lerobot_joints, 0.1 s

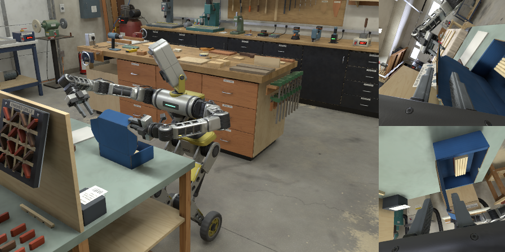R joints 108 37 -87 51 -43 95 -64, 549 -186 1022, -2 71 -70, -100 0 3, 34. L joints 106 48 -107 78 12 62 12, 518 104 1031, -1 -100 -1, -26 1 -97, 29. Torso joints 235. Base. Camera 1608 1257 1650, -74 -56 -37, -60 80 1
{"right_j1.pos": 108.3, "right_j2.pos": 37.0, "right_j3.pos": -86.6, "right_j4.pos": 51.2, "right_j5.pos": -43.5, "right_j6.pos": 94.9, "right_j7.pos": -64.0, "right_grip.pos": 31, "left_j1.pos": 105.8, "left_j2.pos": 48.1, "left_j3.pos": -106.5, "left_j4.pos": 78.2, "left_j5.pos": 12.0, "left_j6.pos": 62.0, "left_j7.pos": 12.5, "left_grip.pos": 27, "t1.pos": 234.8, "forward.pos": 0.0, "left.pos": 0.0, "turn_left.pos": 0.0}

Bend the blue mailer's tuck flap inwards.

{"right_j1.pos": 108.3, "right_j2.pos": 37.1, "right_j3.pos": -86.6, "right_j4.pos": 51.3, "right_j5.pos": -43.5, "right_j6.pos": 94.8, "right_j7.pos": -63.9, "right_grip.pos": 31, "left_j1.pos": 106.3, "left_j2.pos": 48.1, "left_j3.pos": -107.3, "left_j4.pos": 78.2, "left_j5.pos": 13.0, "left_j6.pos": 62.1, "left_j7.pos": 14.6, "left_grip.pos": 33, "t1.pos": 235.0, "forward.pos": -0.2, "left.pos": 0.0, "turn_left.pos": 0.0}
